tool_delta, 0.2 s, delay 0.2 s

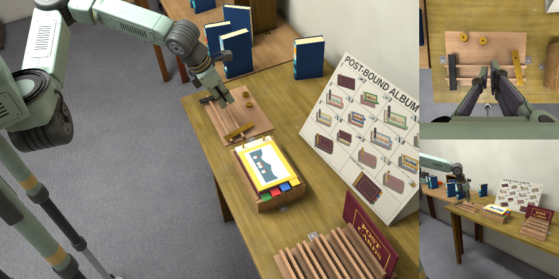R -67 737 879, 31 94 10, 32 -1 -95, 6. Camera 817, -11 71 70, 99 15 0

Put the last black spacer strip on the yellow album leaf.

R499498500501500500521
